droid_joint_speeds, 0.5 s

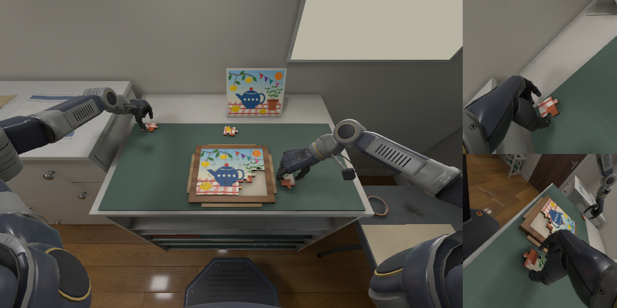R joints 64 75 -103 90 113 -63 -77, 416 -199 35, 0 3 -100, -6 100 3, 32, tips 15 14 125, 15 79 125, 6 43 74, -10 40 66, -21 39 60. L joints 44 85 -111 48 107 -33 -10, 682 356 49, 2 -1 -100, -99 16 -3, 32, tips 15 -14 125, 15 -79 125, 6 -43 74, -10 -40 66, -22 -39 59. Torso joints 615. Base. Head 0 54. Camera 107 0 606, 59 0 -81, 0 -100 0

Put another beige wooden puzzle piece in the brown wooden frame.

[-0.01, -0.05, -0.02, -0.04, -0.03, 0.02, -0.03, 0.66, 0.000, 0.000, 0.000, 0.000, 0.000, 0.000, 0.000, 0.000, 0.000, 0.000, 0.000, 0.000, 0.000, 0.000, 0.000, 0.00, 0.00, 0.00, 0.00, 0.00, 0.00, 0.00, 0.67, 0.000, 0.000, 0.000, 0.000, 0.000, 0.000, 0.000, 0.000, 0.000, 0.000, 0.000, 0.000, 0.000, 0.000, 0.000, 0.000, 0.000, 0.000, 0.000, 0.00, 0.00]
